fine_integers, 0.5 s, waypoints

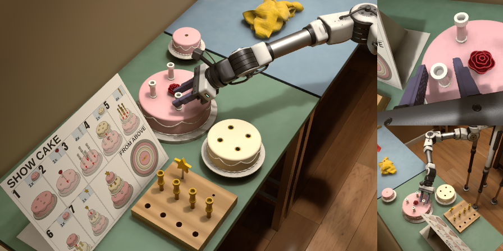R 788 424 134, 47 64 -61, 80 -60 -1, 38. Base. Camera -121 974 1199, 56 -36 -75, -55 -84 -1
78844,42408,13351,-22440,-11241,-10950,3813,0,0,0

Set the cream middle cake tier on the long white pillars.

76784,40084,16276,-22150,-10215,-10181,3813,-24,18,0
